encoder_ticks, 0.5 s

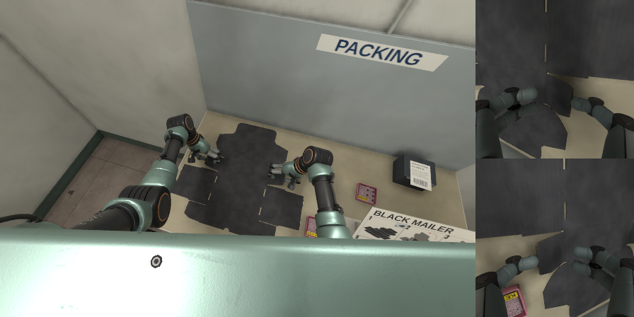R joints 1 0 85 20 -81 -77, 443 -159 846, 9 34 -94, 24 91 35, 45, tips 0 -31 129, 12 31 130, -12 31 130. L joints 25 -3 54 18 -84 -106, 517 131 847, -8 -35 -93, 24 90 -35, 45, tips 0 31 128, 12 -31 130, -12 -31 130. Torso joints 887. Base. Head 2 62. Camera 117 2 1629, 47 1 -88, 3 -100 0
2064,2050,3014,2278,1122,1167,45,0,-31,129,12,31,130,-12,31,130,2329,2017,2664,2252,1096,842,45,0,31,128,12,-31,130,-12,-31,130,887,0,0,2048,2069,2754

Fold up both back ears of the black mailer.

2057,2060,3039,2348,1121,1164,41,0,-28,129,12,31,130,-12,31,130,2330,2025,2680,2318,1059,840,42,0,28,129,12,-31,130,-12,-31,130,886,0,0,2048,2069,2754
